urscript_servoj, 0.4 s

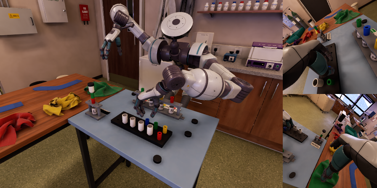R joints 20 134 37 119 102 -57 58, 659 -218 1151, 0 0 -100, 100 0 0, 119, tips 21 -14 152, 30 130 154, 6 130 155. L joints 113 45 -63 86 100 -77 -34, 825 181 929, -1 0 -100, -30 95 0, 31, tips 21 -32 153, 34 -84 155, 9 -84 155. Torso joints 284. Camera 1387 544 1374, -73 -52 -45, -59 81 1
servoj([0.3558, 2.3432, 0.6384, 2.0844, 1.7883, -1.0024, 1.0112]) # right
rq_move(0) # right
set_thumb([0.021, -0.014, 0.152]) # right
set_index([0.030, 0.130, 0.154]) # right
set_middle([0.006, 0.130, 0.155]) # right
servoj([1.9729, 0.7830, -1.0912, 1.5007, 1.7517, -1.3416, -0.5941]) # left
rq_move(188) # left
set_thumb([0.021, -0.032, 0.153]) # left
set_index([0.034, -0.084, 0.155]) # left
set_middle([0.009, -0.084, 0.155]) # left
set_torso([0.284])

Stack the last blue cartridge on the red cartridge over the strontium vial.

servoj([0.3525, 2.3429, 0.6367, 2.0851, 1.7867, -0.9998, 1.0121]) # right
servoj([1.9536, 0.7667, -1.1096, 1.4309, 1.7618, -1.3365, -0.7071]) # left
set_torso([0.286])
